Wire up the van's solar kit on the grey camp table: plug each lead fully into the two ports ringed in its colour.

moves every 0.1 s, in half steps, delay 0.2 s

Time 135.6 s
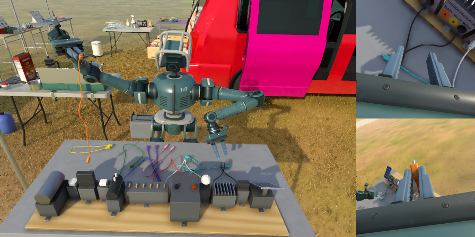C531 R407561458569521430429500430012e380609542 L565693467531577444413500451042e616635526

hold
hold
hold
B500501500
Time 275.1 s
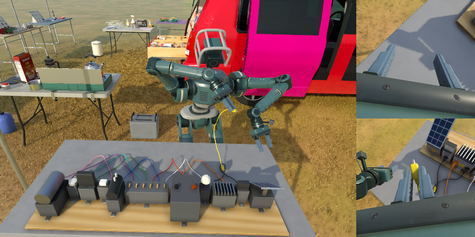C531 R572634484555565447430501428012e469594535 L629694484534577446416499446072e664623557

R454582523510514508500e480518496 L418506499500488500500e427504452
R465580521510512508500e493510495 L426506499500488500500e434508460
R474574516510512508500e501514486 L436506501500490500500e441508467
R480564510507510507500e500526476 L446506500500492500500e450508475
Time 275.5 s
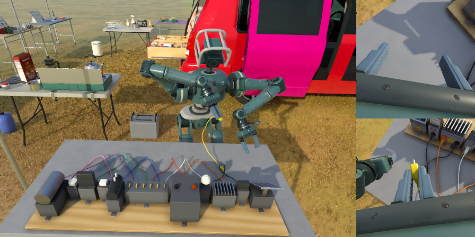C531 R559651490544572446422501437012e462599536 L610695484540577449421500438090e649623545

R488536505504506504500e498522480 L469504498
R497510503
hold
hold
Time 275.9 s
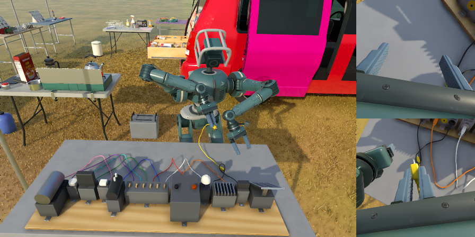C531 R554664493537577447418500443012e461603532 L599697484543576452425500434090e638625539

L500500500
hold
hold
R501482499499498499500
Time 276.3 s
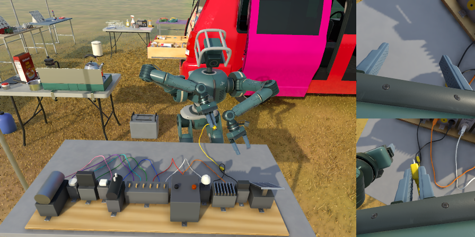C531 R555664493537577448418500443012e462603532 L599697484543577452425500434090e638625539

R501452499496494496500
R504428502493490495500
R510418502493486495500e483490523
R516412499492486494500e492488521 L511498506
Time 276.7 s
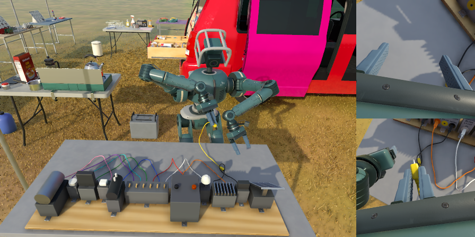C531 R555659493539575447419501441012e460603533 L599697484543577452425500434090e638625539

R523412498492486494500e499488514 L526496514
R530414500493486493500e508486506 L541494522500498500500
R537416502493486493500e515484502 L552494528
R541420501493486493500e521482500 L561492531
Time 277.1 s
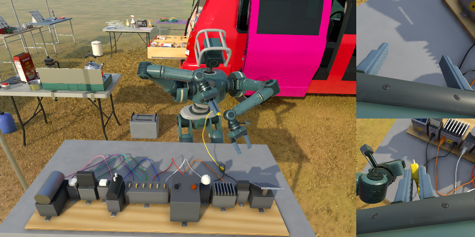C531 R558640493547570447426500433012e458600537 L602696486543577452425500434090e641624541

R545422499493486493500 L565492533
R551424500492488491500 L566492534500498500500
R555430501492488491500 L568494536
R561432502493486493500 L568492536e558490553
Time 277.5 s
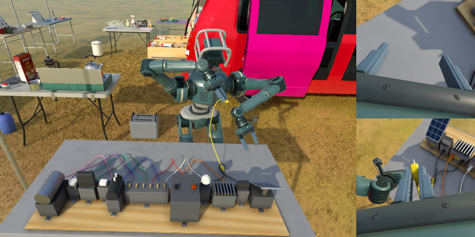C531 R567621493557565449433500426012e462597537 L615694492543576452426500433090e653621548

R565434500493486493500 L568492536e554490557
R568438501493486490500 L568494536500498500500
R571442501493486490500 L568494536
R572444499495488491500 L568494536
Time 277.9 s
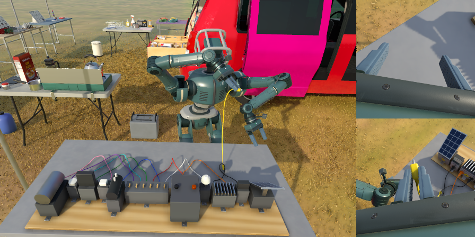C531 R580606493565559452441500419012e472592535 L630693500543576452426500433090e666620560

R576448501495488491500 L568494536500498500500e556530574
R578452503493486490500 L568496536e554538578
R579456501493486490500 L568496536e548542583
R581458500495486491500 L569496535e541542587
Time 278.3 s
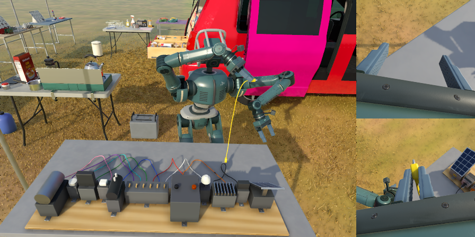C531 R597594494573552457449500414012e486590531 L645691508544577453427500432090e678623575

R582460501495486491500 L569498535500498500500e532544587
R584462500496488490500 L566498534e525546588
R584466500496488490500 L561500534e514542579
R585468501495488488500 L555502528500498500500e508536566
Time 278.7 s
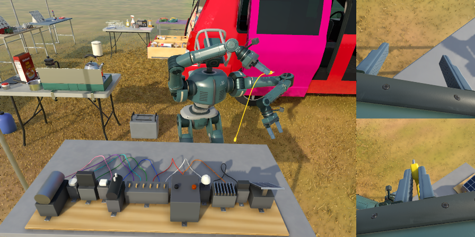C531 R615584494581546463459500409012e502590529 L660691516544577453427499431090e687633595

R582472501496488490500 L550504525
R574478501498488491500 L541508522
R565482500498490491500 L533514519
R543488499497494494500 L521512511
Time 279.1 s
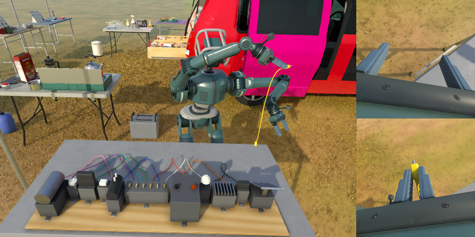C531 R633578495587539470468500405012e521593530 L672691523544577453428499431090e690641611

L510506505
R500498497
hold
hold
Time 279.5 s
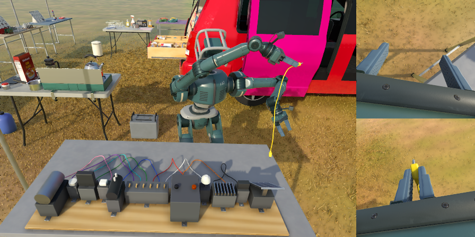C531 R643575495590535474472500404012e534596533 L677693526544577453428499431090e690644617

hold
hold
hold
hold
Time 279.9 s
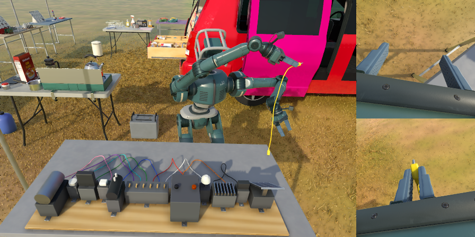C531 R643575495590535474472500404012e534596533 L677693526544577453428499431090e690644617

hold
B500501499
B501505493
B502512483
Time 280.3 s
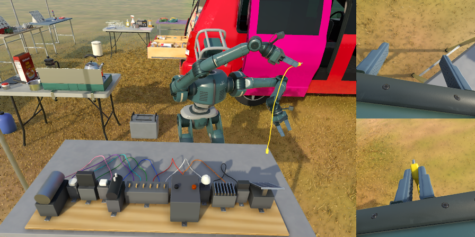C531 R643575495590535474472500404012e534596533 L677693526544577453428499431090e690644617

B504520472
B505526464
B506530459
L500500500 B506531457
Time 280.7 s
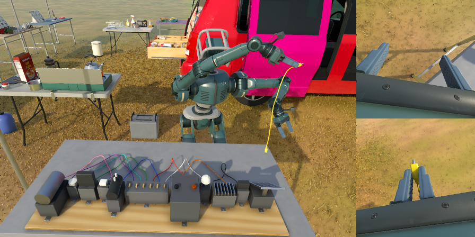C531 R642575491589535470468500405012e535596534 L678693520542577451425499434090e695644610

B506530458
B506528461
B505523467
B503517476
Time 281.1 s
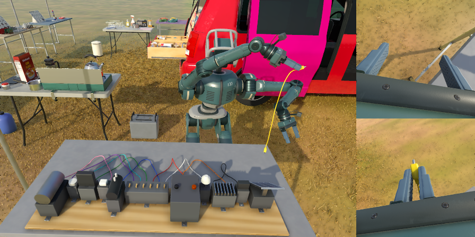C531 R640575482585535460457500410012e539596537 L679693507536577447418499443090e708644593

B501509487
hold
hold
hold
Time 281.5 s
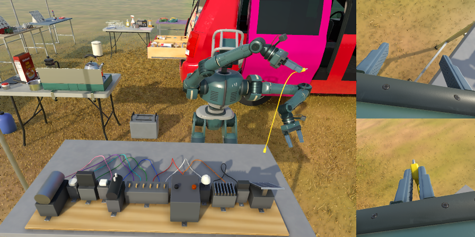C531 R638575475581535452449500414012e542596539 L679693496531577444413499451090e714644581

hold
hold
hold
hold
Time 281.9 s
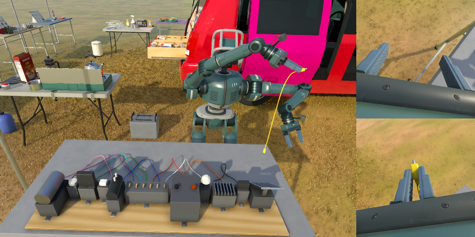C531 R638575475580535452449500414012e542596539 L679693496531577444413499451090e714644581

hold
R502528493503504503500
R502560485504506507500
R491582487505508509500
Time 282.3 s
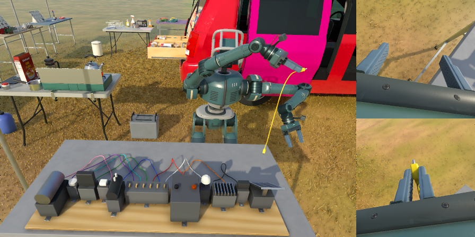C531 R638575475580535452449500414012e542596539 L679693496531577444413499451090e714644581

R473590497507510510500
R451586515507512510500
R436580531508512512500
R429574540509510510500
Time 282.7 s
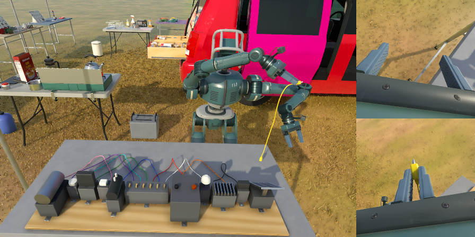C531 R636592473575542449444499417012e533597536 L679693496531577444413499451090e714644581

R426570543511510512500 L496500501
R424568541511512512500 L476502500500498500500
R423566543508512512500e436478539 L449502500500494500500
R421562541509510510500e439482539 L428502501500492500500
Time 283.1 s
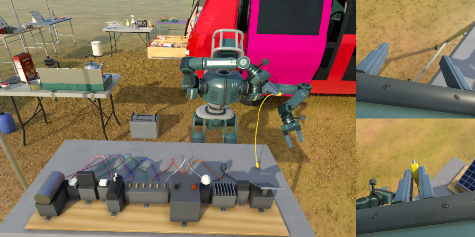C531 R620608480567550446437500422012e514592540 L679693496531577444413499451090e714644581

R419562541509510510500e440492535 L416504500500492500500
R419562541511510512500e440498532 L409506501500492500500
R420562540511512512500 L405504499501492499500
R420562540511512509500 L404504501501490499500
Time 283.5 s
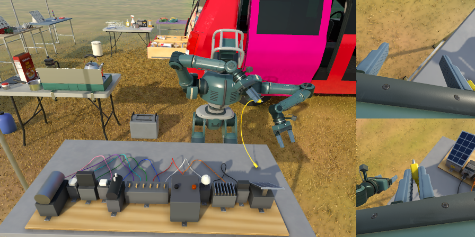C531 R603622489558558444431500428012e500589548 L664694496534577445415499447090e709638565

R424566539511510509500 L404506501500490500500e414480399
R429574535511510509500 L402506499500492500500e407486409
R437580532511512509500 L405504499500492500500e404494420
R451584526511512509500 L411504500500492500500e408500434
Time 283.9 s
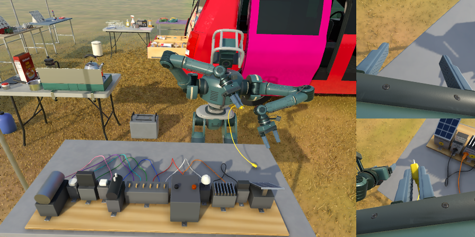C531 R585636498549567444425500434012e487590555 L643695497538577448419500441090e693632541

R462586521510510508500 L419504500500492500500e415504448
R471580516508508506500 L428504501501492501500e423508459
R478564512507506505500 L441504500501494501500e436504471
R490536507504504504500 L467502500e464500487
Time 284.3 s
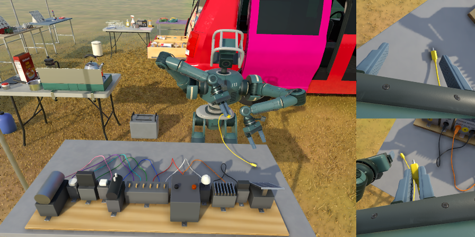C531 R573655504540574446420500440012e482592557 L623696497542576451423500436090e672632526

L489500499e489502497
R501500501
hold
hold
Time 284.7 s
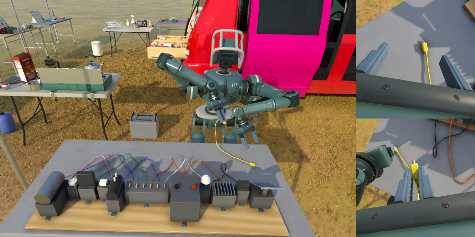C531 R570664506537577447418500443012e483593555 L615696497543577452425500433090e663632522

hold
hold
hold
L502512485500492500460
